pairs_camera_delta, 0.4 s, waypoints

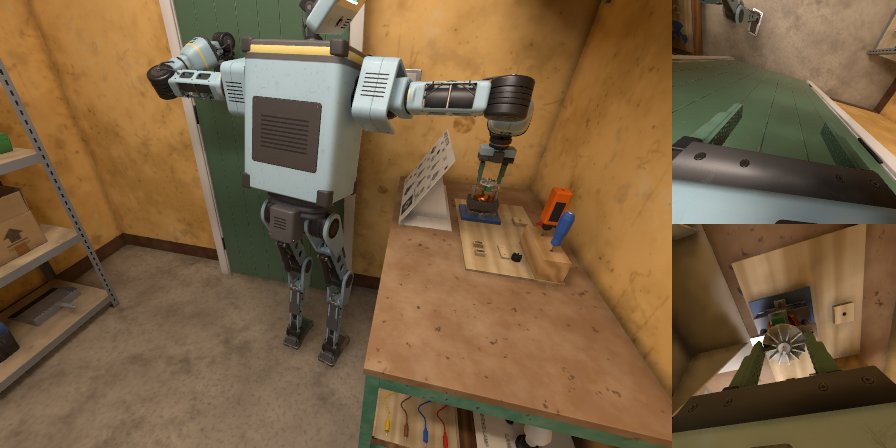R 561 -164 1130, -1 85 52, 97 15 -22, 56. L -466 -577 1385, -1 85 53, -98 -11 16, 110. Base. Camera 602, 1 -85 -52

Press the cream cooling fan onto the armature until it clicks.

R: grip=+17 | L: position x=+0 y=+0 z=+0 rotation rx=-0.1 ry=+0.0 rz=+0.0 | base forward=+0 left=+0 turn_left=+0.0
